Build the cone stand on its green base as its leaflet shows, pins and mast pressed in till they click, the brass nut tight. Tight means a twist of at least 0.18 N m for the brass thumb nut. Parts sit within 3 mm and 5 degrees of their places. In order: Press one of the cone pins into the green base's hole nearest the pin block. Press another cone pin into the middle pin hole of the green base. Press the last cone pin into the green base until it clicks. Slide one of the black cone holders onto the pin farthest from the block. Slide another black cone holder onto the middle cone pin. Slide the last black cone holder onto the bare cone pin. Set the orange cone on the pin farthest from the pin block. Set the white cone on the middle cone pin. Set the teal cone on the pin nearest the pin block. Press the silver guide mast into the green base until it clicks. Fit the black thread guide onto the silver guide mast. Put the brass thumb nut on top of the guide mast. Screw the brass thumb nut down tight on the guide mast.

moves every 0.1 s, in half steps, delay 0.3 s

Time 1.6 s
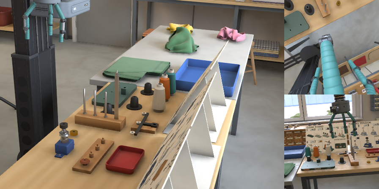C522 R412600634494600494500494400128e415497689

hold
B500496500
B500485500
B500471500
B501457501
B501447501
B500441501
B500438500
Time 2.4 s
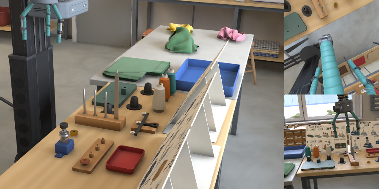C522 R409599624494600494500494400128e411497679

B501441500
B501447501
B500457501
B500469500
B500483500
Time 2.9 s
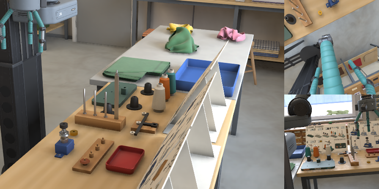C522 R399600593494600495501495400128e402497649

hold
hold
hold
hold
hold
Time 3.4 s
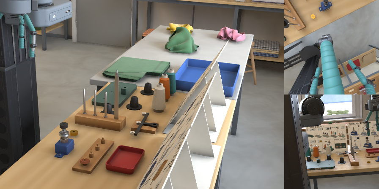C522 R397600586494600495501495400128e399497641

hold
hold
hold
R504504502500504497460
R511508504503508495460
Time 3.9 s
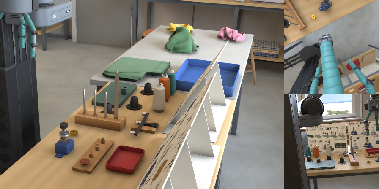C522 R397599586494600494501494400128e399497641

R523514509507514489460
R533520512509520482460
R538526515509526480460
R541528515511528478460
R542526517511528478460
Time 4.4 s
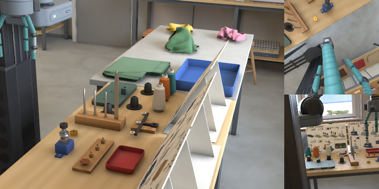C522 R402602587501600499490499400104e399499639

R544526515509528477460
R544526515509528477460
R542526517512528477467
R541526515512528477500
R543528514509528477500
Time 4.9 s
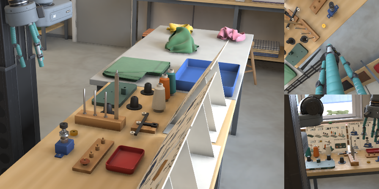C522 R412609591520598505468511406063e398501635

R544526515509528477500
R542526517509528477500
R541526515511528478500
R541526515512530477500
R543526514511530475500
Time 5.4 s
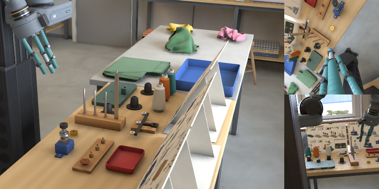C522 R425617595543590506447530421035e395506630

R543526514509528477500
R541526515511528478500
R541524515511528478500
R540524514509526480500
R536520512507522481500
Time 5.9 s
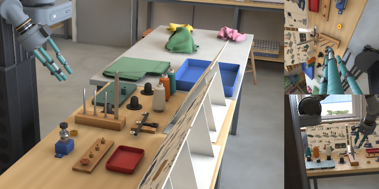C522 R436624599561580501438548438035e394512626

R526516510507518486500
R514510504504512492500
hold
hold
hold
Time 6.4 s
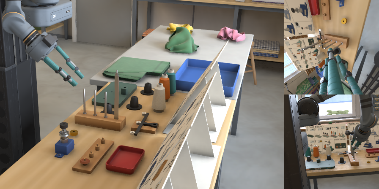C522 R445629602572569492436563456035e394522622

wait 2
R506510501
R510524500
R522542498502498499500
R532554497
R534552498
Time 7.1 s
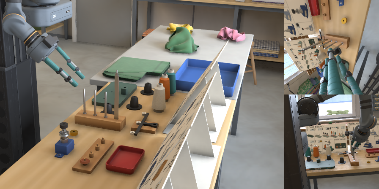C522 R445630602573568492436563456035e394522622

R529542497
R520528499
R512518498
hold
R502502499
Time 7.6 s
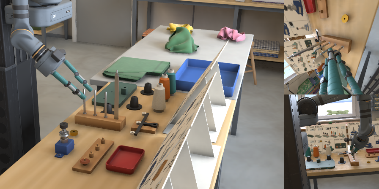C522 R453643601573568493437564456035e400536617

hold
R500500500500500500465
hold
hold
hold
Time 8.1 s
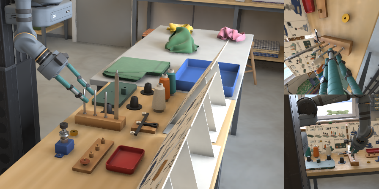C522 R454644601573568493437564456035e401537617

hold
hold
hold
hold
hold
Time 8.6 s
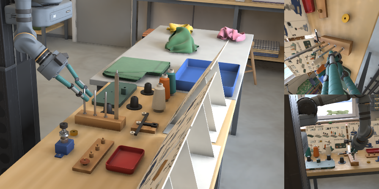C522 R454644601573568493437564456013e401537617

hold
R501486502
R501472502
R502460509500498500500
R507458520499494498500
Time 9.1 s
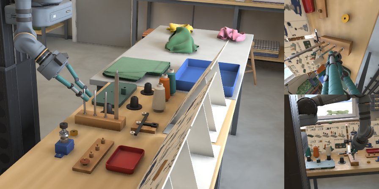C522 R454644601573568493436564456013e401536617

R514474548499484498500
R521496576500474500500
R528510596500470500500
R530516605502468499500
R528520609502466499500
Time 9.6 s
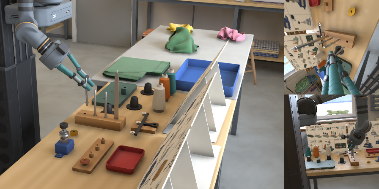C522 R457636611573568500441563449013e404528621

R527520608501464502500e539514496
R527518602501466502500
R524516592501470502500
R518512568500478500500
R510506544500486500500
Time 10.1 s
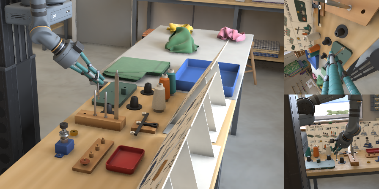C522 R464640636571568520457563435013e411531622

R504502520
hold
hold
hold
hold
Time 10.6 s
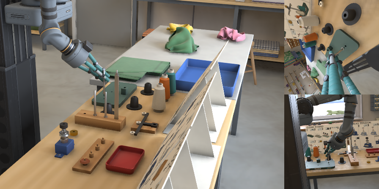C522 R468643649567568530467563430013e419534623

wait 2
R500502497
R499506496
R499510496
R500510497
R502510499
R500510500
R500510500
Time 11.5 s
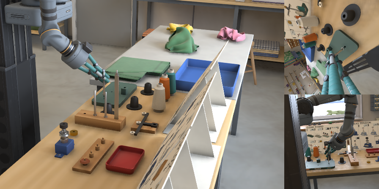C522 R468644648567568530467563430012e419535622

R500510500
R500512500
R500514500
R502514499
R502516499
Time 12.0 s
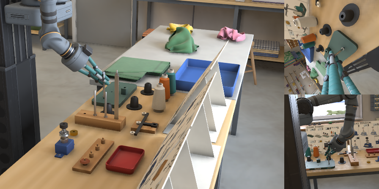C522 R468647648567568530467564430013e419538622

R502518499
R502516499
R502500499
hold
hold
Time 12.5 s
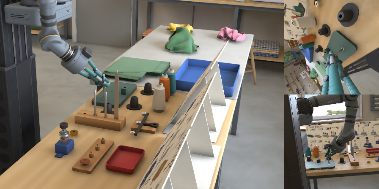C522 R468648648567567530467564430012e418540621

hold
hold
hold
R500502500500500500522
hold
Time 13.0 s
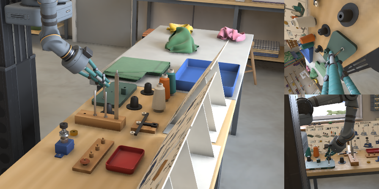C522 R468649648567568530467564430012e419540621

hold
hold
hold
hold
hold
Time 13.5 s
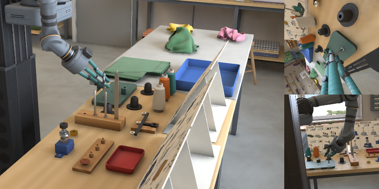C522 R468649648567568530467564430026e419540621

hold
R495488497
R486476493
R474460488
R468448483
R469446469500506500500
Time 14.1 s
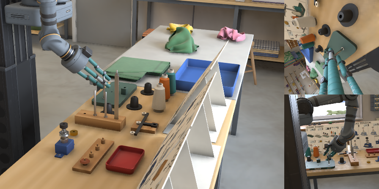C522 R466646648567568530467563430035e417537622

R473450455500514500500
R482464434502524499500
R489476415502532499500
R495486406500536497500
R493492404499538498500
